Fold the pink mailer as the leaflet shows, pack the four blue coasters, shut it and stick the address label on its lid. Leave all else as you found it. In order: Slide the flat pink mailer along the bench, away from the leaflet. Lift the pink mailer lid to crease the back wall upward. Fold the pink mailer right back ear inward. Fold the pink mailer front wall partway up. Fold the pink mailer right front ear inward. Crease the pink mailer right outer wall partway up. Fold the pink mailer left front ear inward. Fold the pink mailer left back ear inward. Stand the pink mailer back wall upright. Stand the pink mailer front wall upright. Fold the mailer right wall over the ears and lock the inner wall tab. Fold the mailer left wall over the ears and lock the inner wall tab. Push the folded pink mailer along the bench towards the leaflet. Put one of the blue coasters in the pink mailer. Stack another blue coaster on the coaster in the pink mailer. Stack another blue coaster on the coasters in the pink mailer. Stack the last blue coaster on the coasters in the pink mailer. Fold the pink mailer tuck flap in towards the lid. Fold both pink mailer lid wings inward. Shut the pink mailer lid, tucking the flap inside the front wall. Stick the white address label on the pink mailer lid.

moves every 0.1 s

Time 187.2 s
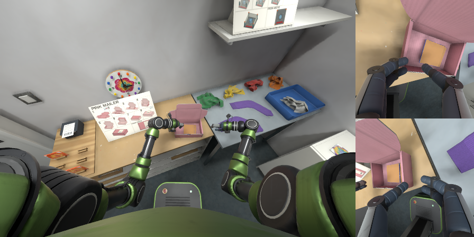C556 R569691356455582537588547502026t500478646i512521647m488521647e566654261 L498691355524593527594471518027t500523645i512479647m488478646e447656254

L442470474495483502500
L440473474495483502500m500501500
L439475474496483502500
L438479473496483502500
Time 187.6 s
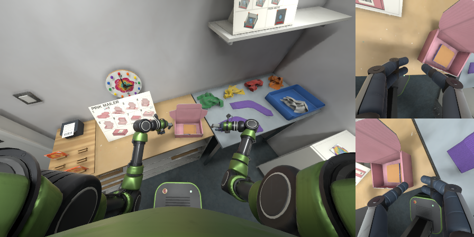C556 R569691356456582537588547502026t500478646i512521647m488521647e566654261 L478681347517595526589474537027t500523645i512479647m488479647e445656243

L437483473496483502500
L436486473495483502500
L436489473495483502500
L436491473495483502500
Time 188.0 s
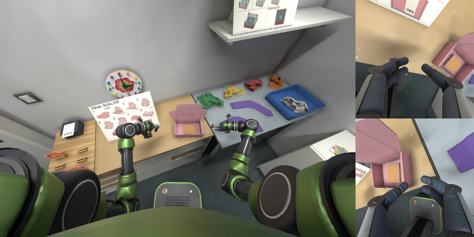C556 R569691356456582537588547502026t500478646i512521647m488521647e566654261 L457676338510597524581478555026t500523645i512479647m488479647e447656235

L435494473496483502500
L435497473496483502500
L434499473496483502500
L434501473496484502500
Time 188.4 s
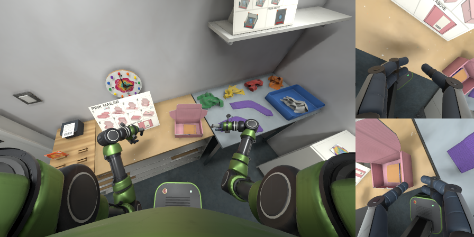C556 R569691356456582537588547502026t500478646i512521647m488521647e566654261 L435674330504598521568482571026t500523645i512479647m488479647e451655231

L434502474496484503500
L434503474497484503500
L434505475497484503500
L434506474497484503500
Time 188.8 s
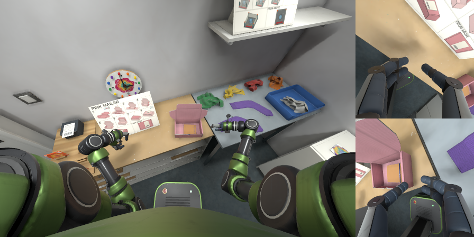C556 R569691356456582537588547502026t500478646i512521647m488521647e566654261 L413675321498598517554486583026t500523645i512479647m488479647e454655234

L434507474496484503500
L434507474497484503500
L433508474497484503500
L433509474497484502500
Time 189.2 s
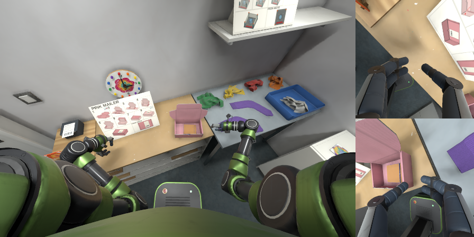C556 R569691356456582537588547502026t500478646i512521647m488521647e567654261 L395677314494599513540490591026t500523645i512479647m488479647e452656240

L433509474497484503500
L434508474497484503500
L434507474498484504500
L434507474498485504500
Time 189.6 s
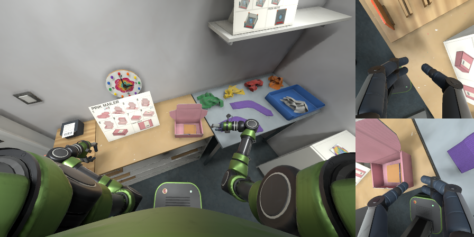C556 R569691356456582537588547502026t500478646i512521647m488521647e567654261 L370680304489599508520495598026t500523645i512479647m488479647e444656246

L435506473498485504500
L435506473497485503500
L435504473498484504500
L435503473498484504500
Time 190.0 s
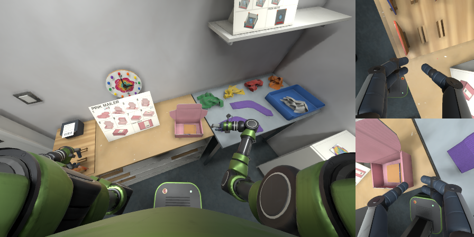C556 R569691356456582537588547502026t500478646i512521647m488521647e567654261 L351682297485599504506497600026t500523645i512479647m488479647e433655249

L435502472498484504500
L436500472498484504500
L436498472498484505500
L436496473498485505500
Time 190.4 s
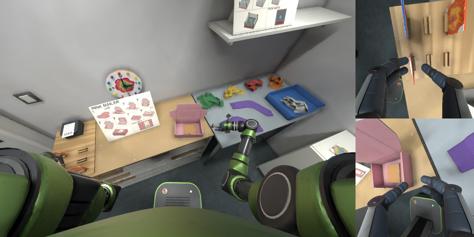C556 R569690356456582537588547502026t500478646i512521647m488521647e567654261 L326683287480598498485499599026t500523645i512479647m488479647e420652251

L438494473498485505500
L447494477498487504500
L459494481499490504500
L475496488
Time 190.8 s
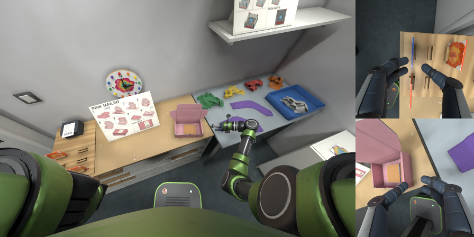C556 R570690356456582537588547502026t500478646i512521647m488521647e567654261 L307682279477597492470500595026t500523645i512479647m488479647e408648252

L489497494500497502500
L497498498
hold
hold
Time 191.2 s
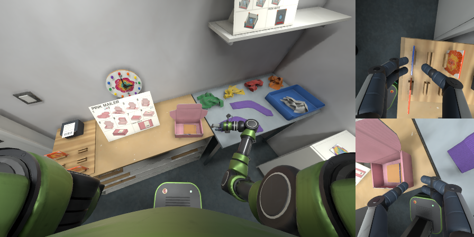C556 R569690356456582537588547502026t500478646i512521647m488521647e567654261 L304681277476597492467500594026t500523645i512479647m488479647e406647251

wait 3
L502499499
L503499500
hold
hold
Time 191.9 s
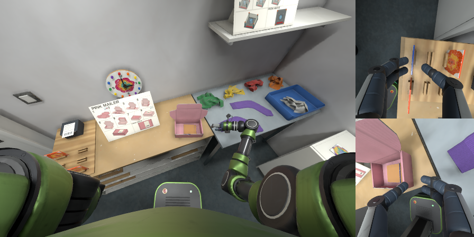C556 R569690356456582537588547502026t500478646i512521647m488521647e567654261 L305681278476597492467500594026t500523645i512479647m488479647e407647251

hold
hold
L504509499
L508520499
L511531499
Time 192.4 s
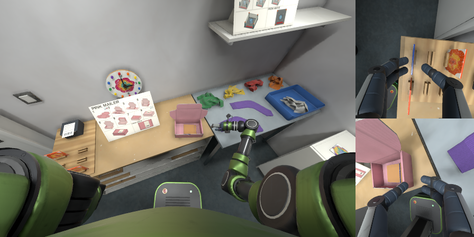C556 R569690356456582537588547502026t500478646i512521647m488521647e567654261 L305684278476597491467500594026t500523645i512479647m488479647e408648251

L511534499
L508533499
L505528499
L502518499
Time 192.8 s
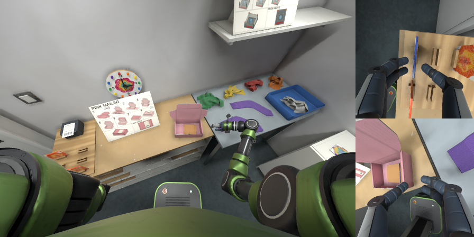C556 R569690356456582537588547502026t500478646i512521647m488521647e567654261 L308695278476597492467500594026t500523645i512479647m488479647e412650251

hold
hold
hold
hold
Lt500496501i500505500m500505500
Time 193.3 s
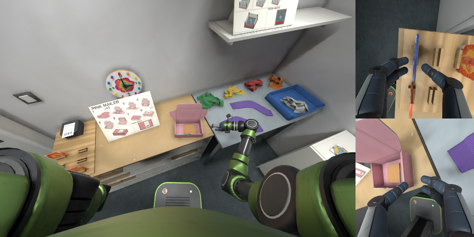C556 R569690356456582537588547502026t500478646i512521647m488521647e567654261 L308697278476597492467500594026t500522645i512479647m488479647e412650251

hold
Lt500496500i500505500m500505500
Lt500494500i500505500m500505500
Lt500494500i500505500m500505500
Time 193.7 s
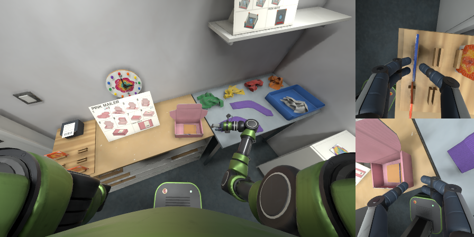C556 R569690356456582537588547502026t500478646i512521647m488521647e567654261 L308697278476597492467500594014t500517646i512485647m488485647e412650251

Lt500495500i500505500m500505500
Lt500495500i500506500m500505500
Lt500494500i500506500m500505500
Li500506500m500505500
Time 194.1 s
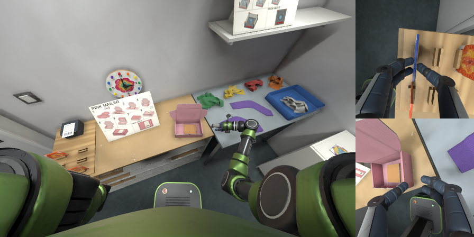C556 R569690356456582537588547502026t500478646i512521647m488521647e567654261 L308697278476597492467500594003t500511646i512491647m488490647e412650251

Lt500500499i500501500m500503500
L501500499t500494497i500505498m500505498
Lt500487493i500510495m500509495
Lt500483492i500513494m500512494
hold
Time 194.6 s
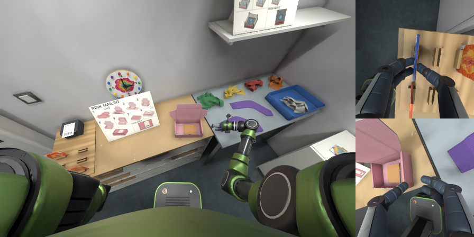C556 R569690356456582537588547502026t500478646i512521647m488521647e567654261 L308697277476597491467500594001t500510645i512492646m488492646e412650251

hold
Li500512494
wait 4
L500485499
L502472502
L508466515504503501500
L518471531508506501500
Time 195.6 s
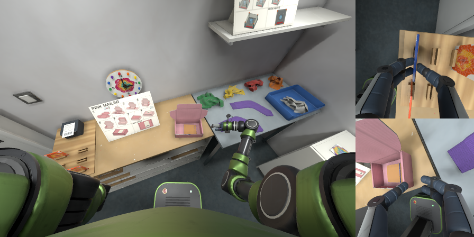C556 R570690356456582537588547502026t500478646i512521647m488521647e567654261 L309691279475597492468499595001t500510645i512492647m488492646e412650251

L529481545511509500500
L536488551513511500500
L542493553514513499500
L545494551514513499500
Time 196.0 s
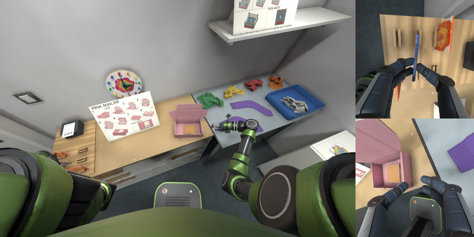C556 R569691356456582537588547502026t500478646i512521647m488521647e567654261 L319686295475597508479486597001t500510645i512492647m488492646e418652252

L549494548513514499500
L552494545512514498500
L555493542511515498500
L557492539511515497500
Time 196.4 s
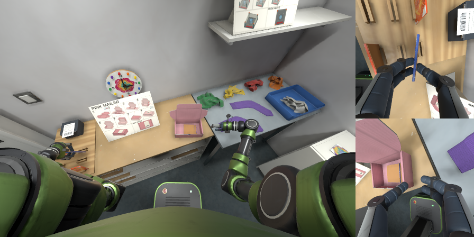C556 R569690356456582537588547502026t500478646i512521647m488521647e567654261 L333684310479595523492475596001t500510645i512492647m488492646e428654252

L558492536510515497500
L560492534510515497500
L561492532509515497500
L562492530509516497500
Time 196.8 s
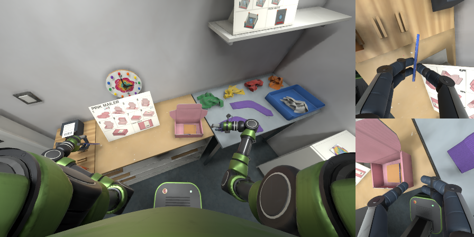C556 R569691356456582537588547502026t500478646i512521647m488521647e567654261 L356682324488592538509463592001t500510645i512492647m488492646e437656249

L563492527508516496500
L564493525507516496500
L565493523507516496500
L565493522507516497500
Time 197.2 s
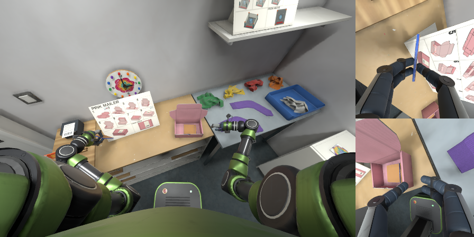C556 R569691356456582537588547502026t500478646i512521647m488521647e567654261 L374679332498589546522456587001t500510645i512492647m488492646e444656246

L566494520506516496500
L567494519506517496500
L567495518505517496500
L567495517506517497500
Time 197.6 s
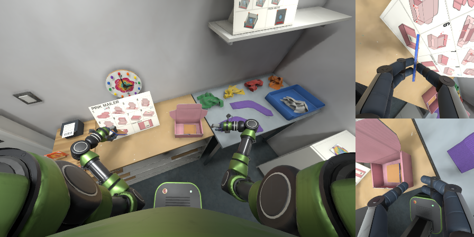C556 R569691356456582537588547502026t500478646i512521647m488521647e567654261 L397678339510586551536449578001t500510645i512492647m488492646e450656242

L567497516505516497500
L567497515505516497500
L567498514505516496500
L567499514505517496500
